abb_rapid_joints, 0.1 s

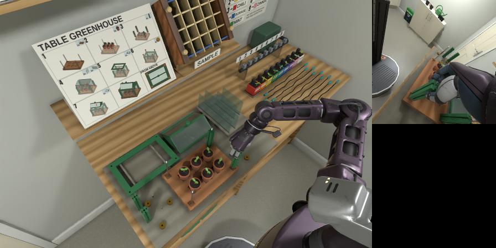R joints 109 74 -116 121 119 -56 -55, 369 -197 158, 0 -1 -100, 2 100 -1, 17, tips 12 24 104, 20 53 105, 5 54 105, -8 35 48, -18 34 44. Torso joints 698. Base. Camera 173 251 926, 46 -40 -80, -64 -77 2
MoveAbsJ [108.5,74.3,-116.1,120.5,119.5,-56.1,-55.3], vmax, fine, tool0;
g_MoveTo 17.1;
Set_thumb [12.1,23.9,104.3];
Set_index [19.6,53.0,105.5];
Set_middle [5.0,54.1,104.9];
Set_ring [-8.2,34.7,47.9];
Set_little [-18.1,34.4,43.5];
Set_torso [697.8];
Set_base [0.0,0.0,0.0];

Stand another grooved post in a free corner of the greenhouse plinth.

MoveAbsJ [106.2,74.1,-116.7,120.3,118.1,-53.9,-56.4], vmax, fine, tool0;
g_MoveTo 2.1;
Set_thumb [13.6,37.9,100.1];
Set_index [19.2,44.8,102.5];
Set_middle [4.5,48.0,102.8];
Set_ring [-8.3,34.8,47.6];
Set_little [-17.8,34.5,43.5];
Set_base [-0.1,0.0,0.0];
